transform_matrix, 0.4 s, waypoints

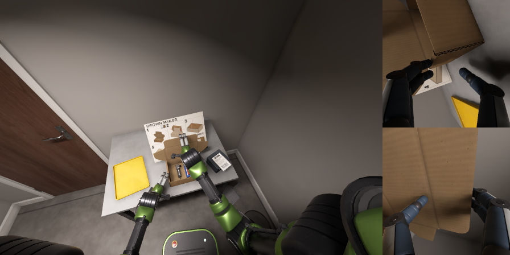R 594 -4 263, 94 15 -30, 30 5 95, 72, tips 0 -45 146, 12 44 146, -12 44 146. L 461 129 65, 85 -31 -43, -31 37 -87, 51, tips 0 34 145, 12 -35 146, -12 -32 146. Base. Camera 110 -7 941, 66 -6 -75, -10 -100 0
right matrix: -0.156 0.295 0.943 0.594 0.988 0.050 0.148 -0.004 -0.004 0.954 -0.299 0.263; gripper: 0.072; thumb: 0.000 -0.045 0.146; index: 0.012 0.044 0.146; middle: -0.012 0.044 0.146
left matrix: -0.435 -0.310 0.846 0.461 -0.873 0.375 -0.311 0.129 -0.221 -0.874 -0.434 0.065; gripper: 0.051; thumb: 0.000 0.034 0.145; index: 0.012 -0.035 0.146; middle: -0.012 -0.032 0.146
base: 0.000 0.000 0.000

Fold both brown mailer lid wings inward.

right matrix: -0.155 -0.001 0.988 0.579 0.988 0.006 0.155 -0.006 -0.006 1.000 0.000 0.258; thumb: 0.000 -0.046 0.146
left matrix: -0.435 -0.312 0.845 0.461 -0.873 0.376 -0.310 0.129 -0.221 -0.872 -0.436 0.064; gripper: 0.050; index: 0.012 -0.032 0.146
